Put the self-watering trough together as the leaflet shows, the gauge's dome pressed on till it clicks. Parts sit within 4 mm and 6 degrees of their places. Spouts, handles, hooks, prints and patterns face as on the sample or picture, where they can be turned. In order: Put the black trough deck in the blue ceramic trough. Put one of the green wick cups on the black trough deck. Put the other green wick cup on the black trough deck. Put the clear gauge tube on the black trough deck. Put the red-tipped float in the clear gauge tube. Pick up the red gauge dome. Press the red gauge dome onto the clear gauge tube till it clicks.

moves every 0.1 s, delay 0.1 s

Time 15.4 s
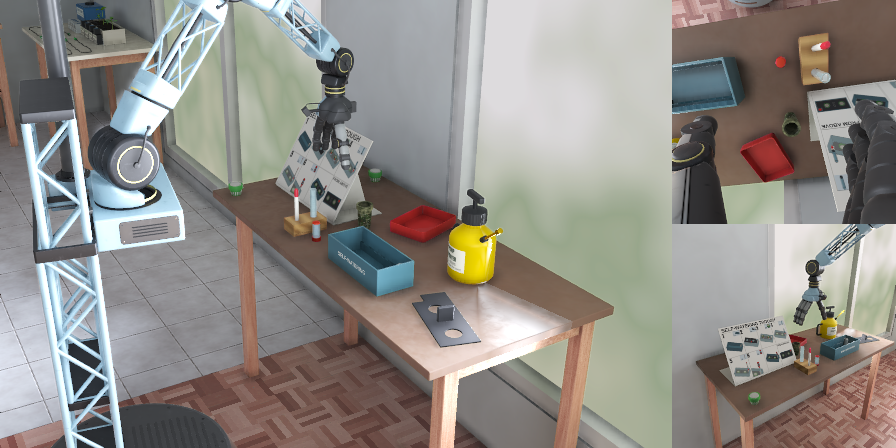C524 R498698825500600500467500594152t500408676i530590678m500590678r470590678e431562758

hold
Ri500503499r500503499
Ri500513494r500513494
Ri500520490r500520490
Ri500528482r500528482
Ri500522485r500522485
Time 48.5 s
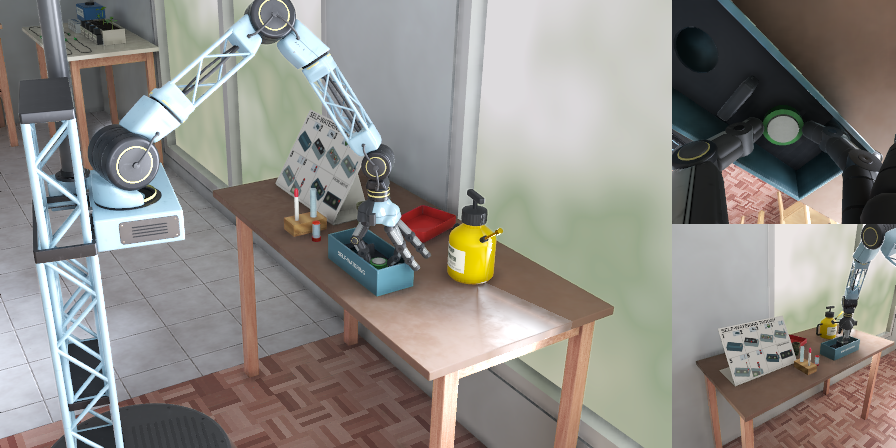C524 R528750754503600495594496467045t500464676i530626656m500532678r470611668e456589768

R500501500501500501500t500499500m500501500r500501500
R500500499
R500500499500500500500t500499500
Rt500499500m500501500r500499501
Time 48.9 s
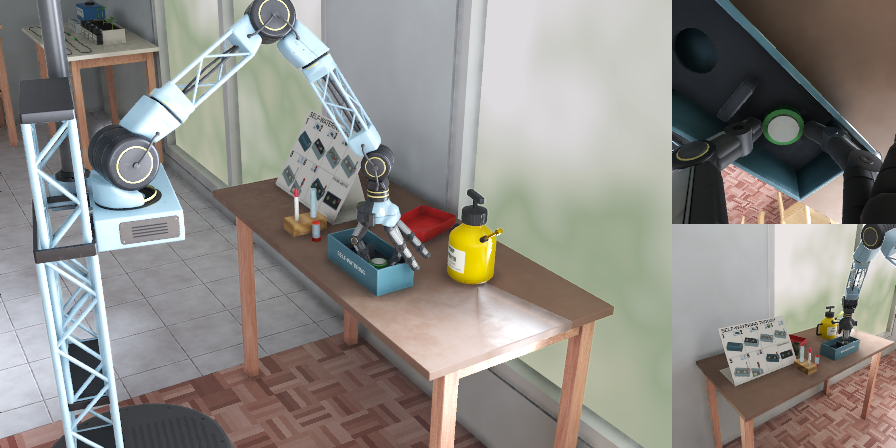C524 R528750754503600496594496467048t500462676i530626656m500534678r470611668e456589768

R500498500t500497500m500503500r500497502
R500493500t500493500i500499501m500507500r500504497
R501486500t500490500m500510500r500510493e493493502
R500478500t500488500m500512500r500512491e488488502
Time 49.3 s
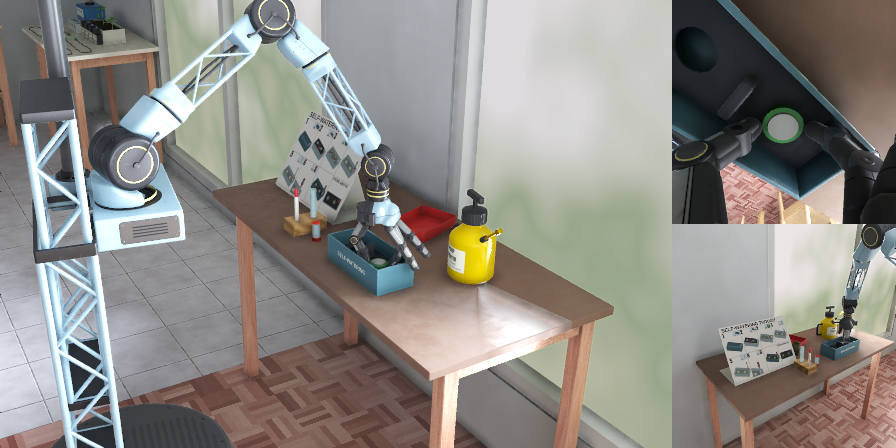C524 R528749754503600495594495467053t500460676i530626656m500537678r470610669e456588768

R500473501t500492500r500510492
R501472504500498500500m500506500r500506495
R503472509500496500500
R506473519499488501500r500502498
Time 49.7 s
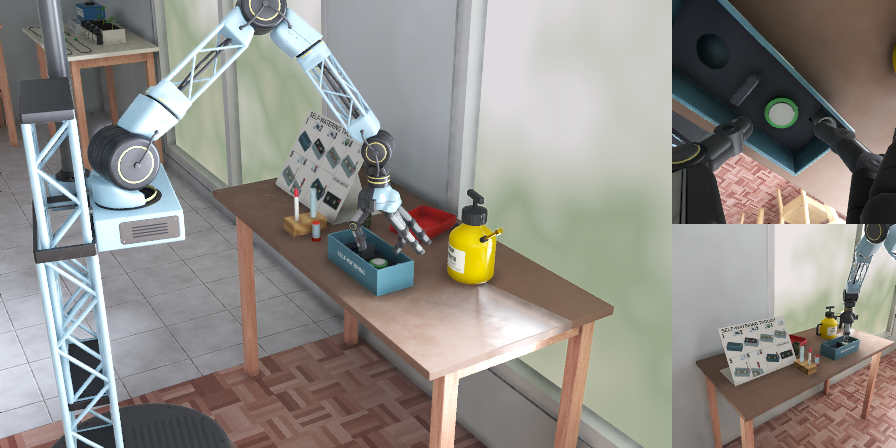C524 R529739754504600496595495468074t500450676i530625656m500548678r470622659e450582768

R509473529499480501500
R511475534499474500500r500502498
R512477535499471500500r500503497
R511478535499470500500
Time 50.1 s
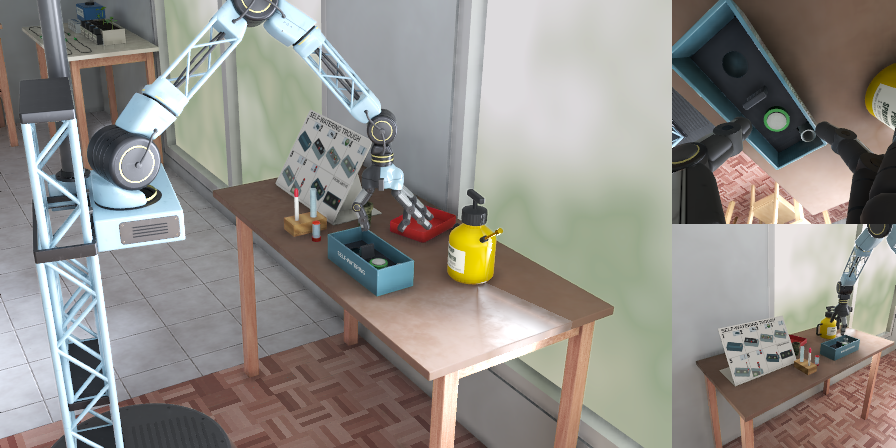C524 R532727765504600496600495493076t500449676i530625657m500549678r470622660e445578768

R511478534499470500500
R510477534499470500500e496497500
R511477534499470500500r500504496e498498500
R511478535499470500500e500498499
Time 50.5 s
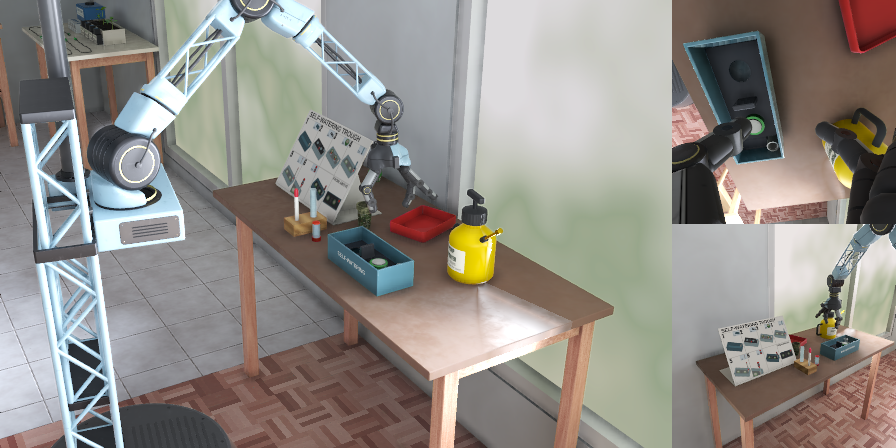C524 R537718780506600496593496538076t500449676i530625657m500549678r470622659e443576768

R512478534500470500500e501499497
R512478534500470499500
R511478534500470499500
R511477534500470499500
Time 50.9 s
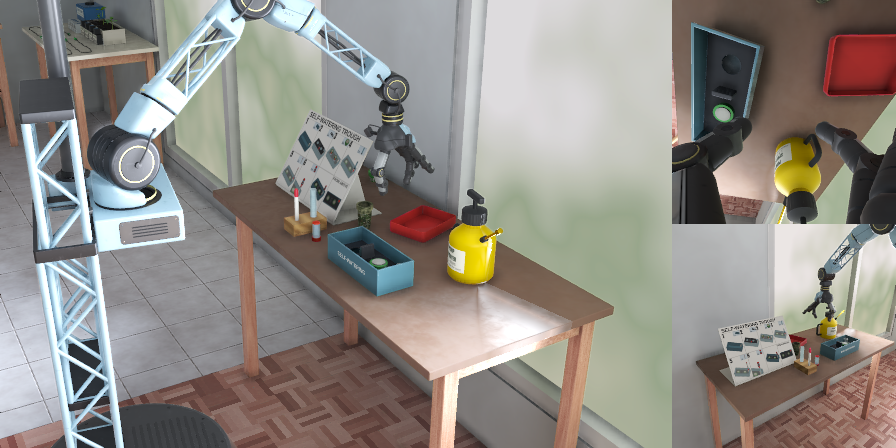C524 R542708795508600498567497575076t500449676i530625657m500549678r470622659e444576767

R511477533500471499500
R511478534500471499500
R511478534500471499500
R511478533500472499500
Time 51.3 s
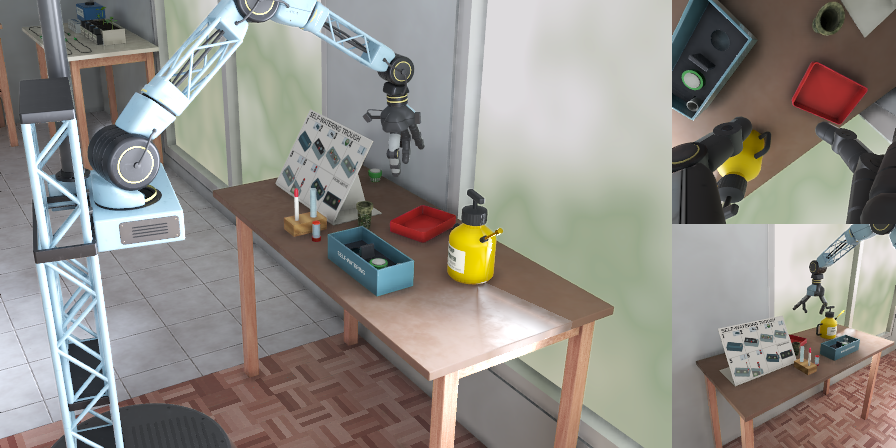C524 R546698810509600500528497596076t500449676i530625657m500549678r470622659e446577766

R510480531500475499500
R509485528500482499500
R509490524501489499500
R506497517501494500500
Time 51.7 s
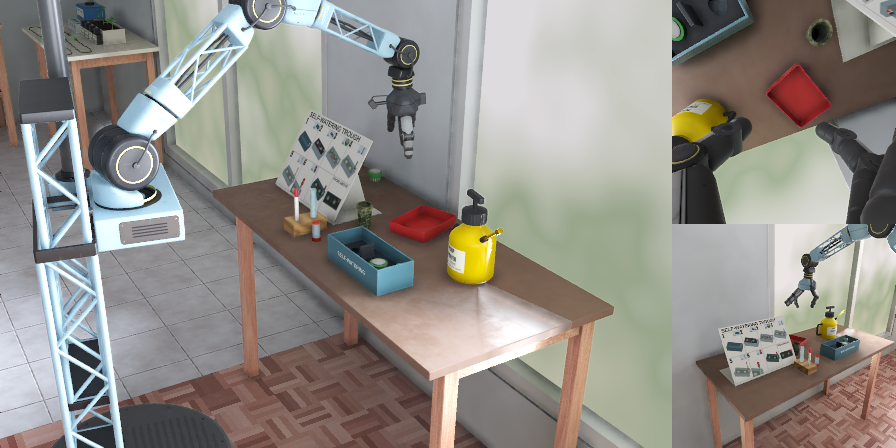C524 R551690823510599503492498600076t500449676i530625657m500549678r470622659e450581767

R503503509
R501504504
hold
hold
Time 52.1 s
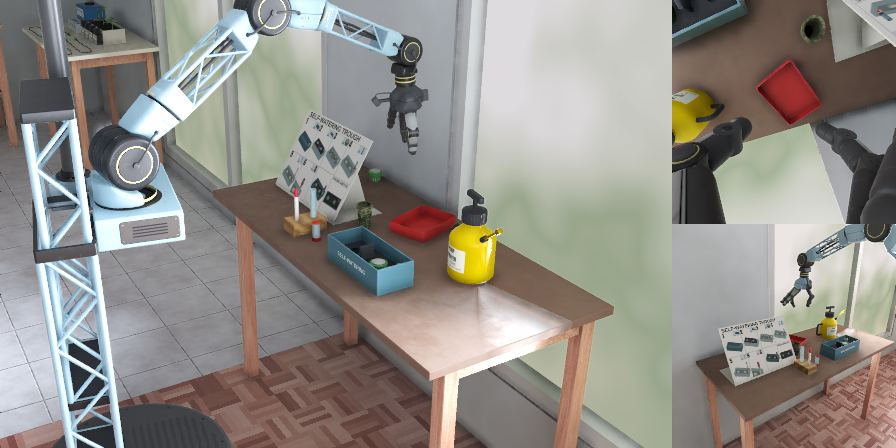C524 R553690828509599504487497599076t500449676i530625657m500549678r470622659e452584768

hold
R500500500 B501500501
B506500508
B517500521
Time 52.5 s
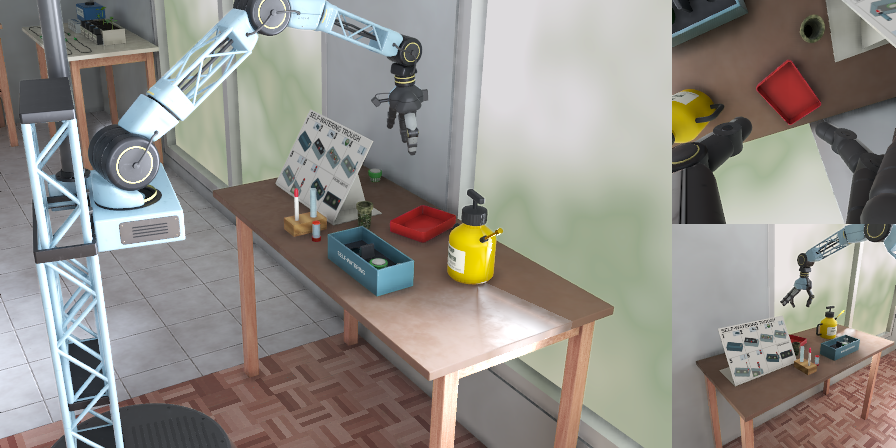C524 R552690828509599504487497599076t500449676i530625657m500549678r470622659e452584768

R500501502 B530501536
B540502549
R499501503 B548502558
B554503564
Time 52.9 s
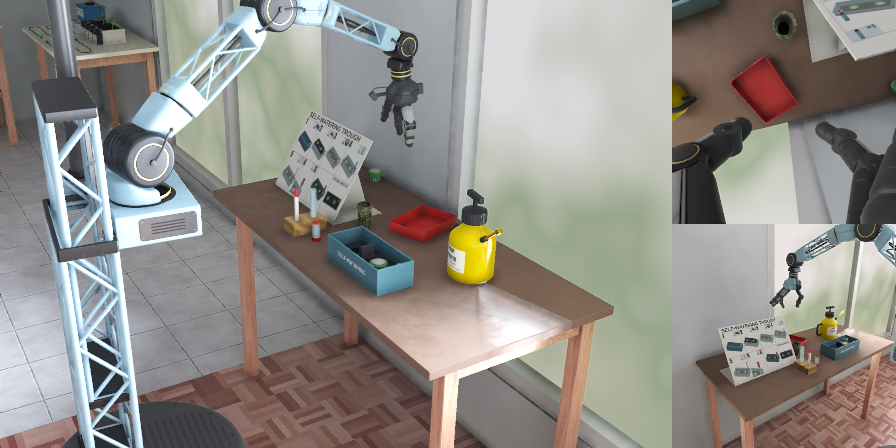C524 R550690851509599506477497597076t500449676i530625657m500549678r470622659e456584782

B557503568
B556504568
R499499500 B552503564
B546503555
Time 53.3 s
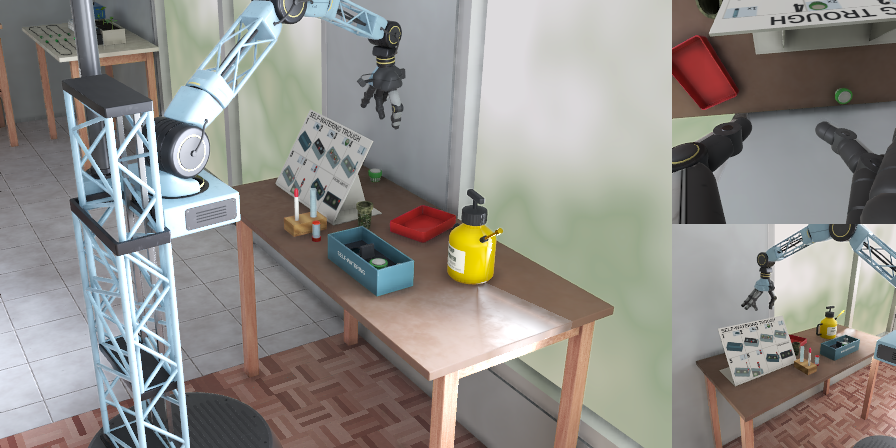C524 R539690896508599507459497591076t500449676i530625657m500549678r470622659e460584810

B537502543
R501500498 B526501531
B514501516
R502498497
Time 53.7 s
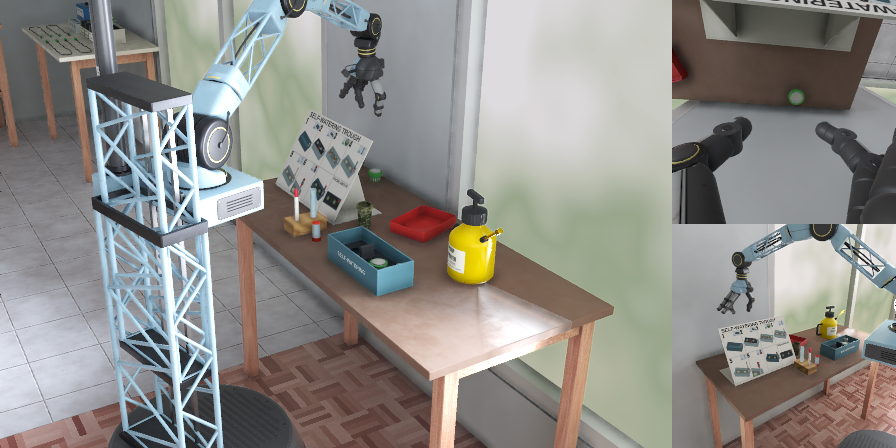C524 R526690926507599507447498584076t500449676i530625657m500549678r470622659e460584829

hold
hold
hold
hold
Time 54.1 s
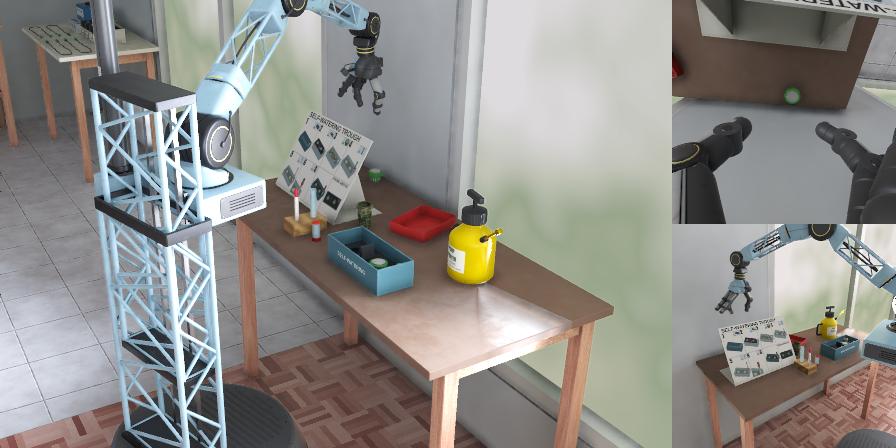C524 R526690927507599508446497584076t500449676i530625657m500549678r470622659e460584830

hold
R501505501 B500500500
R503513504
R505523507
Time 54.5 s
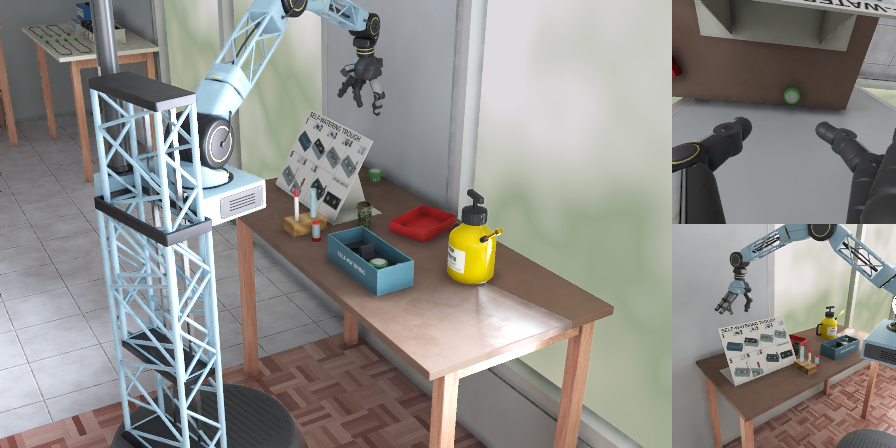C524 R526691928507599508446497584076t500449676i530625657m500549678r470622659e460585831

R506530510
R506538512
R507545514
R509549516
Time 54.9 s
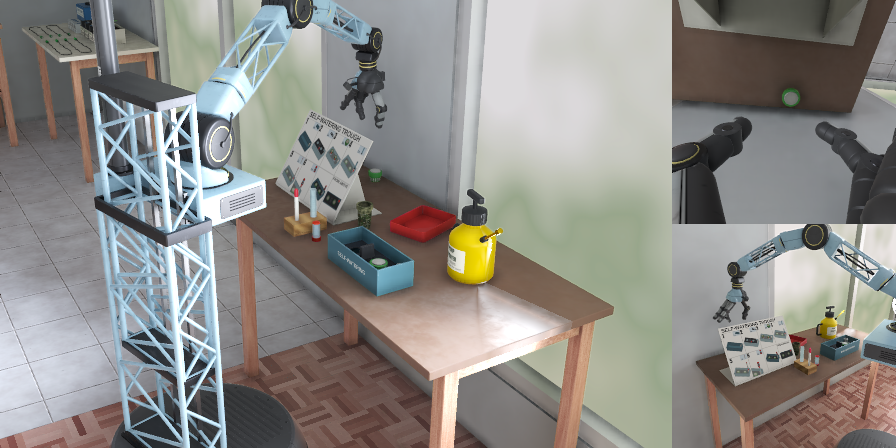C524 R528705932507600507446497584076t500449676i530625657m500549678r470622659e464593836

R509549516
R508549515
R508549514
R507546513
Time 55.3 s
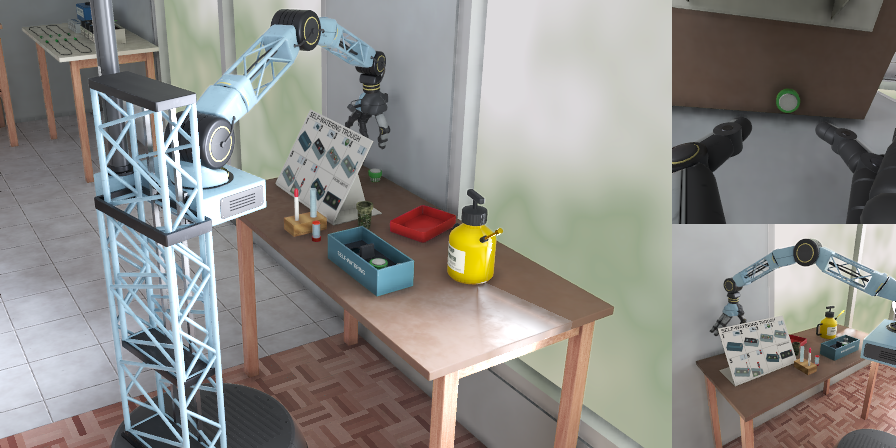C524 R532727939506600507446497584076t500449676i530625657m500549678r470622659e469611843

R506541511
R504533507
R503527504
R502518502
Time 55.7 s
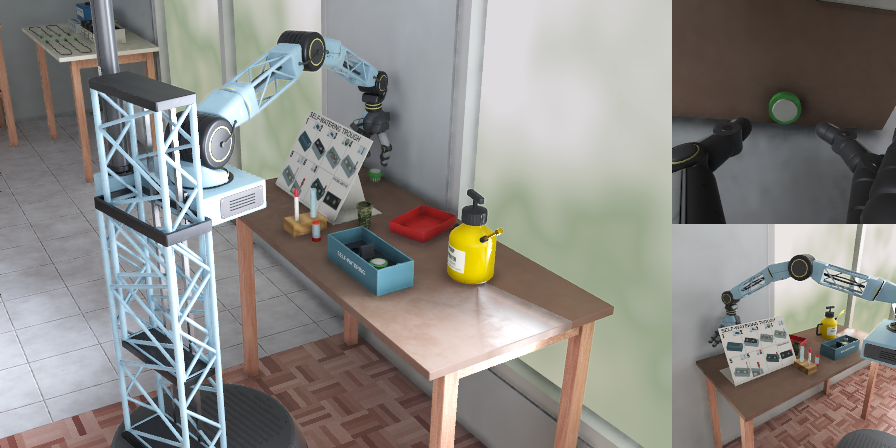C524 R534743943507600507446497584076t500449676i530625657m500549678r470622659e472627848

R500511501
R500504500
R500502500
hold
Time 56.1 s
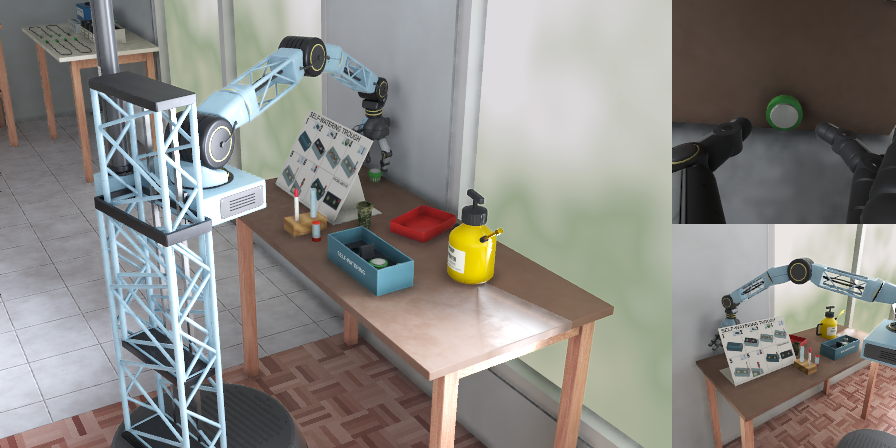C524 R534747943507599508446497584076t500449676i530625657m500549678r470622659e473631849

hold
R499503500t500502500m500498500r500503498
R498507500t500505500m500495500
R498512501
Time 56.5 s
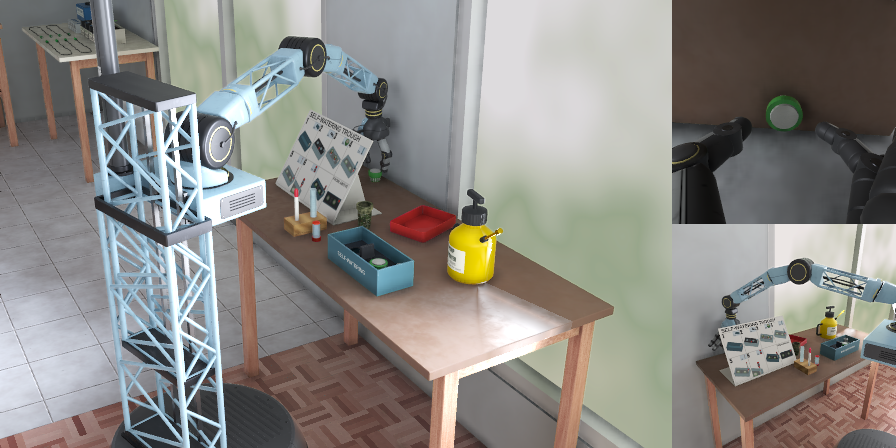C524 R534749943507599508446497584075t500450676i530625657m500548678r470623658e473631849

R499513501t500505500m500495500
R500511500t500505500m500495500
R500507500t500505500m500495500
Rt500505500m500495500
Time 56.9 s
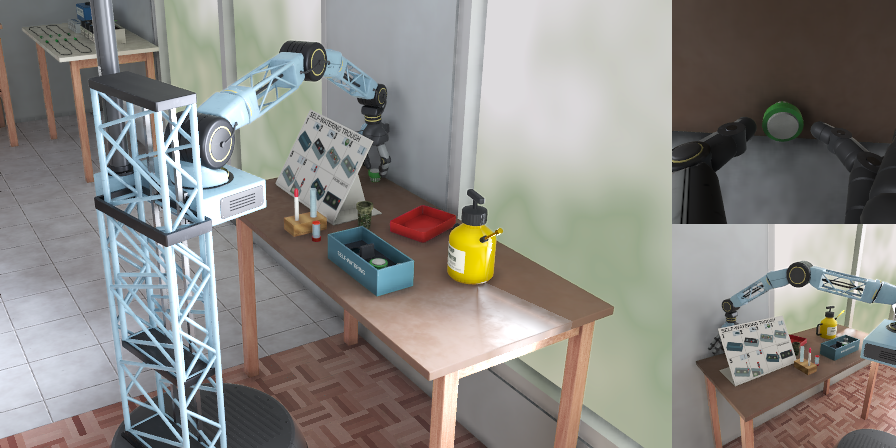C524 R534753944507599508446497584064t500455676i530625657m500542678r470625657e473635850

Rt500505500m500495500
Rt500505500m500495500
Rt500505500m500495500
Rt500505500m500495500
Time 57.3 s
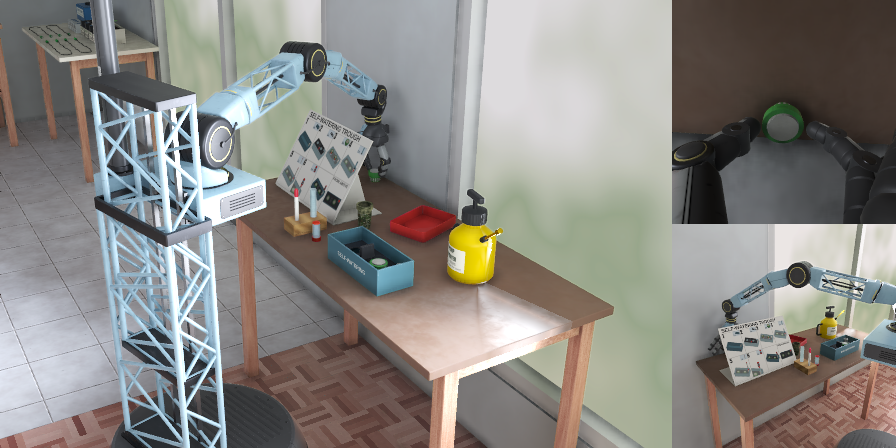C524 R534754944507599508446497584053t500461676i530625657m500537678r470625657e473635850

Rt500505500m500495500
Rt500505500m500495500
Rt500503500i500498501m500495499r500499501
Rt500505498i500495504m500490497r500494505
Rt500508498i500493506m500485496r500493506
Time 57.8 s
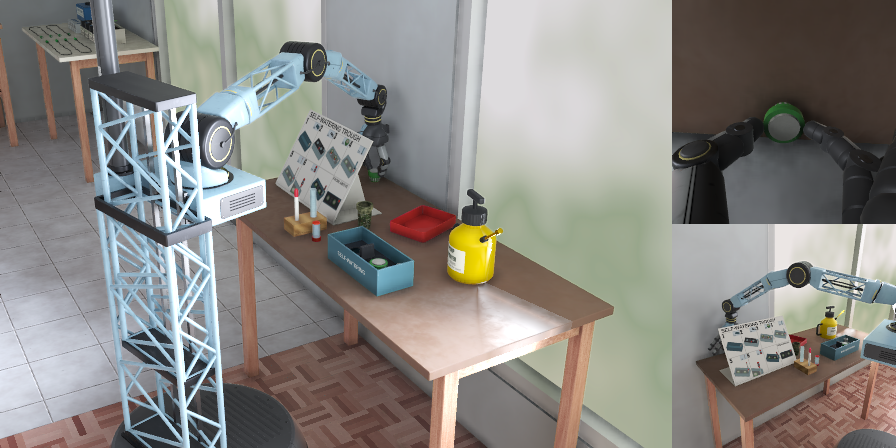C524 R534754944507599508446497584047t500464676i530625657m500534679r470624657e473635850

Ri500492506m500486496r500492506
Rt500510498i500492506m500486497r500492506
R500499499i500492506r500492506
R500493498i500492505r500492505
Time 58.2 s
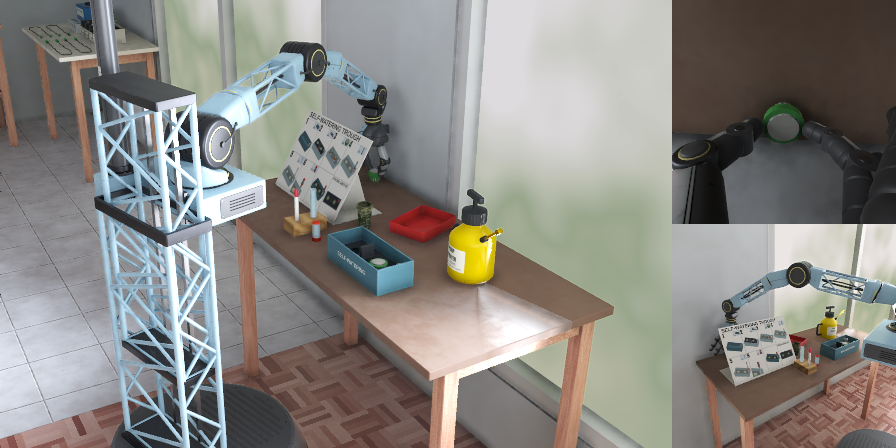C524 R534754944507599508446497584045t500464676i530616664m500532678r470616664e473635850

R501486497i500492505r500492505
R503476493t500509498i500492505m500486496r500492505e496478495
R505468486i500492505r500492505
R508460479i500492505r500492505
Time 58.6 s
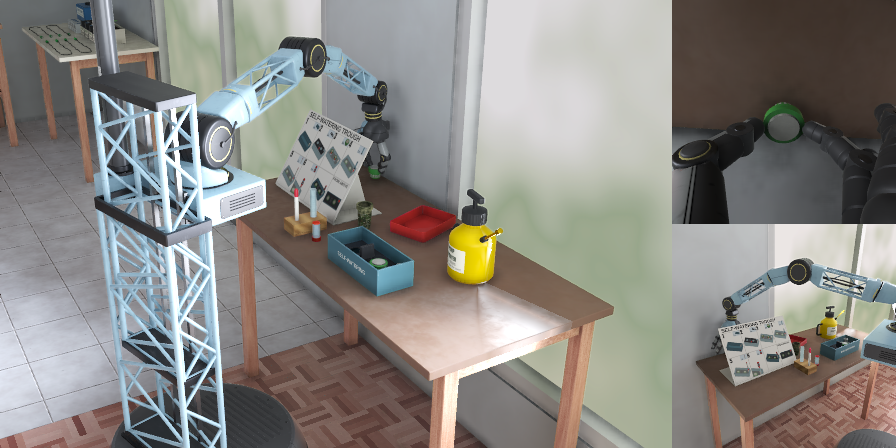C524 R534749942507599508446497584045t500465676i530607670m500533678r470606670e472630849

R510457472i500491504r500492504
R512457468
R511458466
R511460464i500498501r500497501
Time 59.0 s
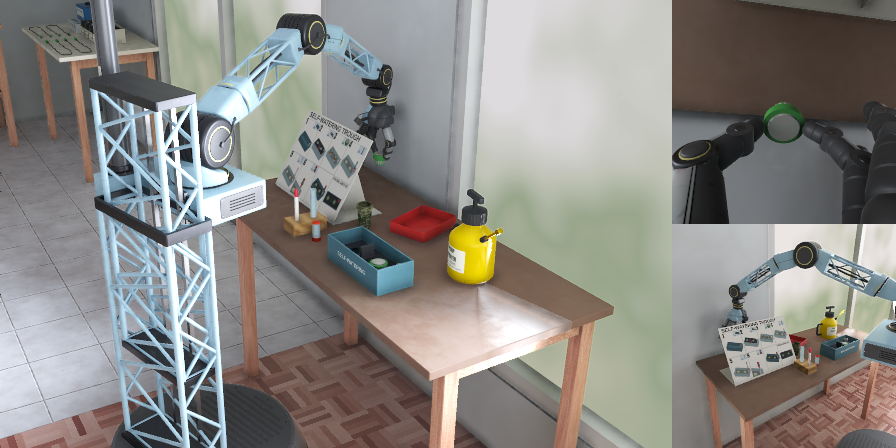C524 R538731931507599509446497584045t500465676i530596675m500533678r470597675e473611841

R511461463
R510462461
R509463460
R509464459
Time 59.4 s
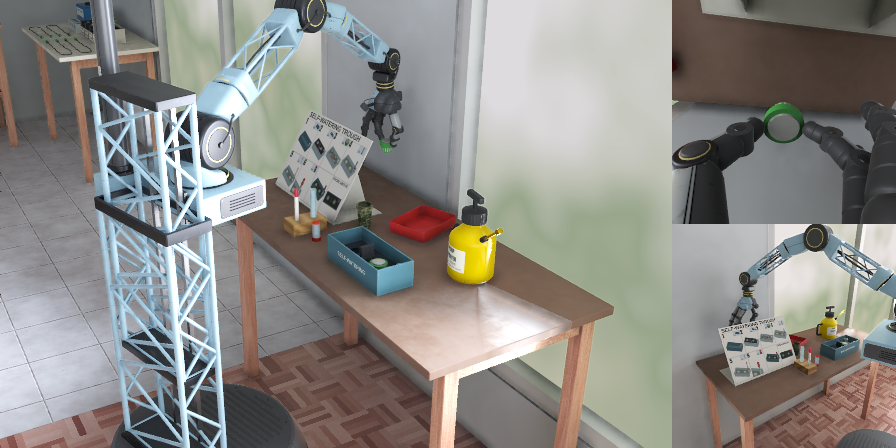C524 R543715916507599509446497584045t500465676i530595676m500533678r470595676e473593829

R509466458499499500500
R507468456e493468471
R506469455500498500500e492469470
R504472453500496501500
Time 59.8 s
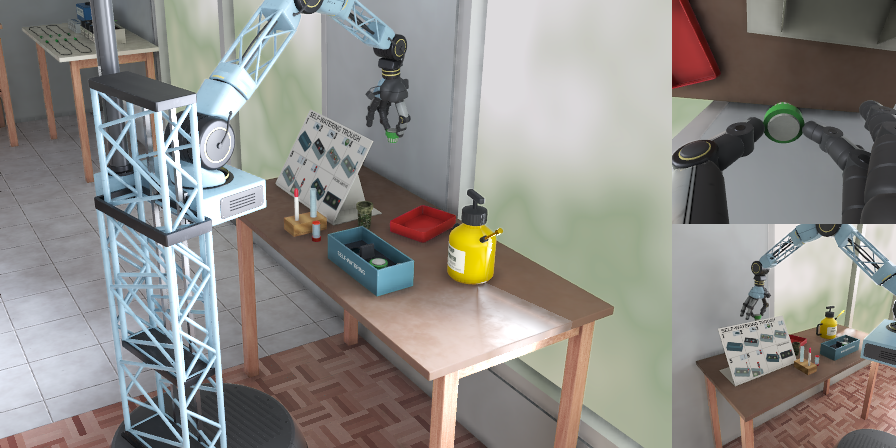C524 R546700898507599508445497583045t500465676i530594676m500533678r470594676e471578816

R503475451499495501500
R501479449499494500500
R498482449499493500500
R495487447499492501500
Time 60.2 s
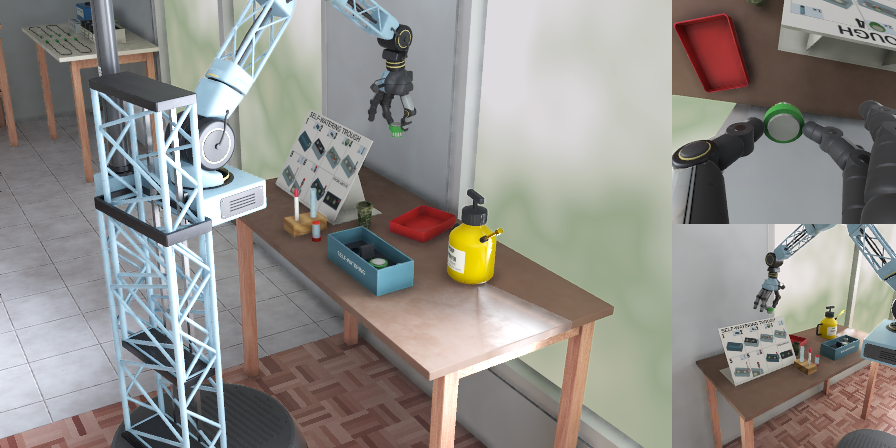C524 R547689877507599509439497579045t500465676i530594676m500533678r470594676e468565801

R494492447499491501500
R491497447499490500500
R488501447499489500500
R486507448500489501500
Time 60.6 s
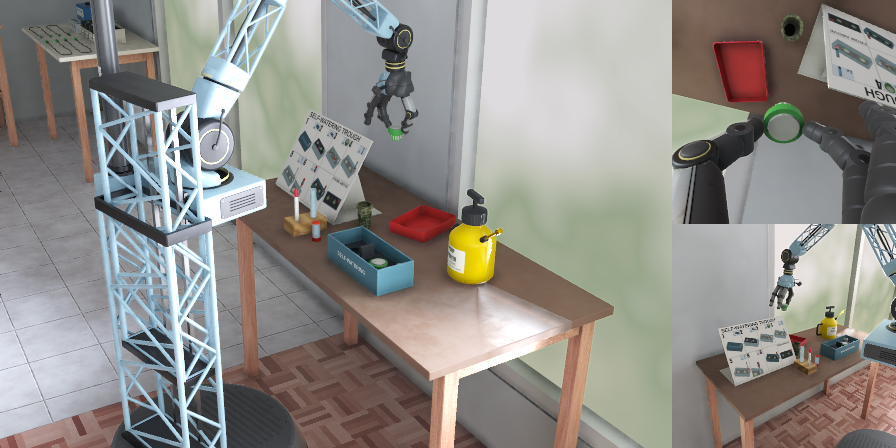C524 R545686854506599510429497570045t500465676i530594676m500533678r470594676e464555786

R485512449500489501500
R483516450499489500500
R482518452499489500500
R481522454499489501500
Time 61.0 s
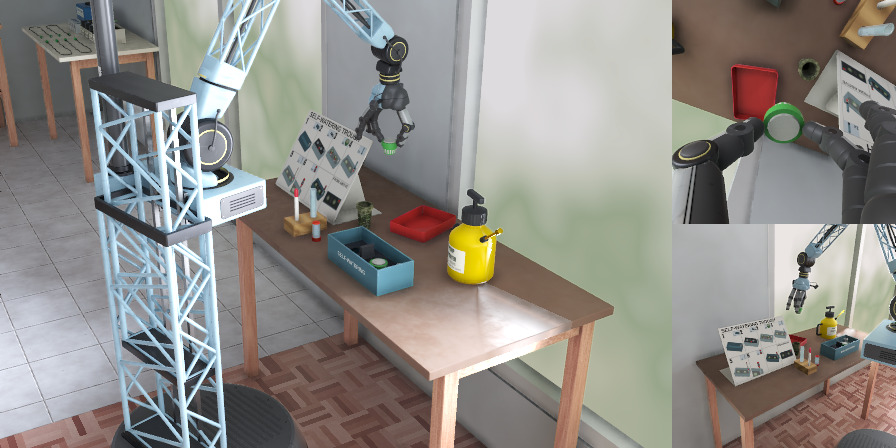C524 R538690832504599510418497557045t500465676i530594676m500533678r470594676e460550774

R481524455500490501500
R481527457500490500500e500497487
R480528458500490500500
R480530460499491500500
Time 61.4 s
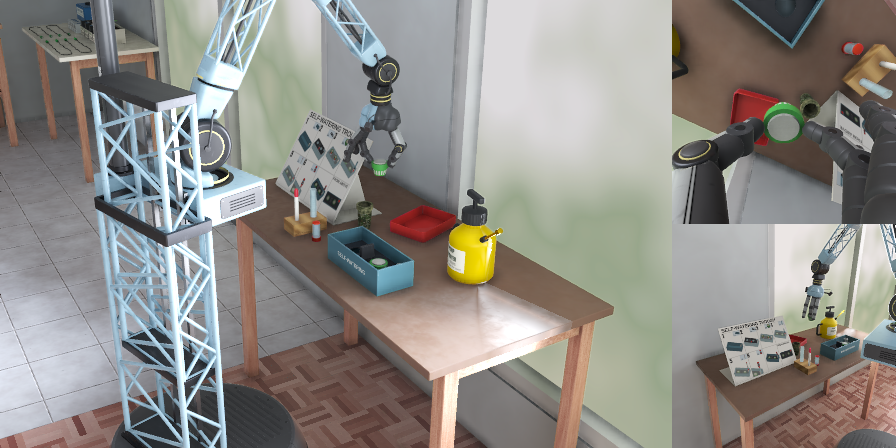C524 R530700813502599511410497544045t500465676i530594676m500533678r470594676e459547766

R480532460499492500500
R480533462500493500500
R480534463500494500500
R482534466499496500500
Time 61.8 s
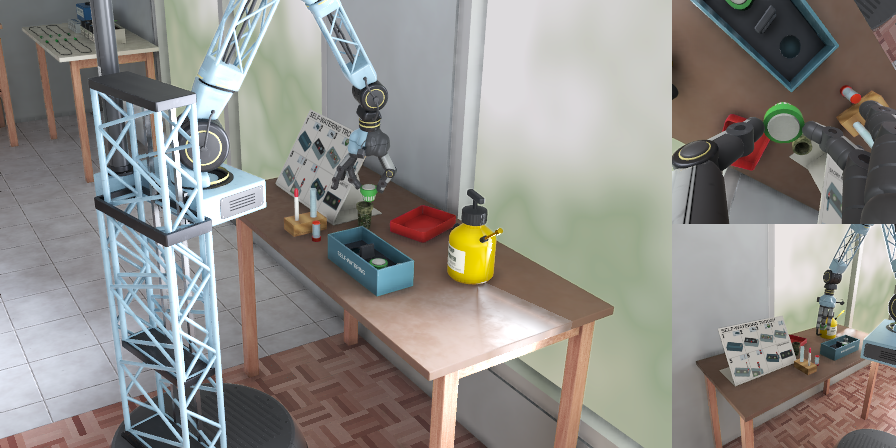C524 R521714796501599511405498532045t500465676i530594676m500533678r470594676e464548760

R484532471499497501500
R487527478
R491522483500499500500
R494516490e515508492
